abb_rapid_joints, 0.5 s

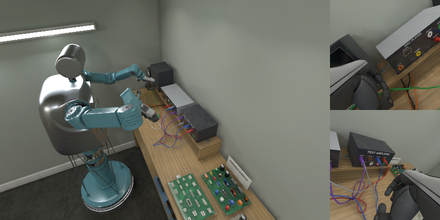R joints 118 45 -112 135 65 -99 147, 437 -221 1023, 17 12 -98, 58 -82 0, 11, tips 17 28 106, 18 66 108, 7 43 74. L joints 58 35 -42 103 39 -81 44, 582 178 981, 4 -15 -99, -100 4 -5, 0, tips 18 -38 106, 19 -51 108, 7 -45 62. Torso joints 307. Base. Camera 219 -1002 1743, 29 73 -62, 92 -40 -4
T_ROB_R: MoveAbsJ [118.1,45.0,-111.5,134.9,65.1,-98.8,147.0], vmax, fine, tool0;
T_ROB_R: g_MoveTo 11.1;
T_ROB_R: Set_thumb [17.2,28.4,106.5];
T_ROB_R: Set_index [17.5,65.6,107.5];
T_ROB_R: Set_middle [6.7,43.5,73.5];
T_ROB_L: MoveAbsJ [57.6,35.0,-42.0,103.0,39.0,-81.3,44.0], vmax, fine, tool0;
T_ROB_L: g_MoveTo 0.0;
T_ROB_L: Set_thumb [18.0,-37.8,106.5];
T_ROB_L: Set_index [19.1,-50.6,108.4];
T_ROB_L: Set_middle [6.6,-45.3,62.4];
Set_torso [306.6];
Set_base [0.0,0.0,0.0];

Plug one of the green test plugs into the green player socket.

T_ROB_R: g_MoveTo 11.6;
T_ROB_R: Set_thumb [16.7,28.2,105.9];
T_ROB_R: Set_index [17.7,66.2,107.7];
T_ROB_R: Set_middle [6.7,43.3,73.2];
T_ROB_L: MoveAbsJ [43.4,42.4,-40.2,94.8,38.8,-60.6,35.5], vmax, fine, tool0;
T_ROB_L: g_MoveTo 0.1;
T_ROB_L: Set_thumb [19.1,-49.9,100.4];
T_ROB_L: Set_index [22.2,-39.6,100.3];
T_ROB_L: Set_middle [6.6,-44.6,62.5];
